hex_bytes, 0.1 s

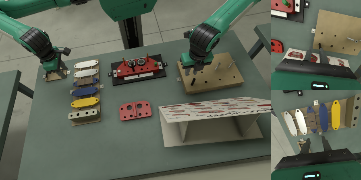R -413 588 418, 0 100 0, 14 0 -99, 41. L 182 605 384, -1 100 1, 99 0 14, 26. Base. Camera 1541, -10 89 45, 99 11 0

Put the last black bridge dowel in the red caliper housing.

8048017FF800800800A047DA84082F800800800C40800800800
